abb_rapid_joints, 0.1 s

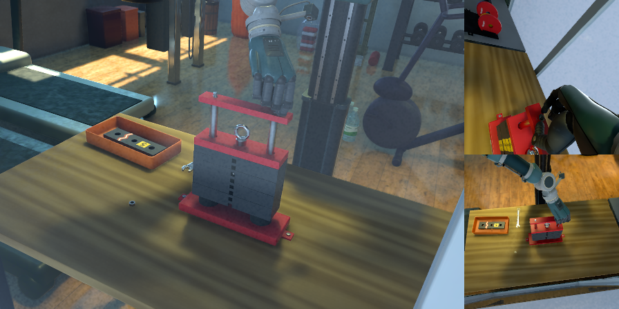R joints 110 27 -135 117 -139 31 -100, 480 15 1077, 0 0 -100, 75 67 0, 8, tips 17 30 107, 18 63 108, 7 43 74, -10 40 66, -22 39 59. Torso joints 883. Base. Camera 1184 241 1395, -80 -35 -49, -44 90 7
MoveAbsJ [110.2,26.6,-135.3,117.0,-138.9,30.9,-99.6], vmax, fine, tool0;
g_MoveTo 8.1;
Set_thumb [17.2,30.3,106.5];
Set_index [17.6,63.3,108.1];
Set_middle [6.5,43.4,74.4];
Set_ring [-9.8,40.2,65.7];
Set_little [-21.6,39.5,59.4];
Set_torso [883.1];
Set_base [0.0,0.0,0.0];

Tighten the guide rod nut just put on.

MoveAbsJ [108.2,27.8,-133.2,117.1,-138.7,33.5,-100.2], vmax, fine, tool0;
g_MoveTo 3.5;
Set_thumb [17.2,33.0,107.0];
Set_index [18.1,58.5,108.1];
Set_middle [6.5,43.5,74.6];
Set_ring [-9.8,40.3,65.8];
Set_little [-21.4,39.4,59.0];
Set_torso [884.8];
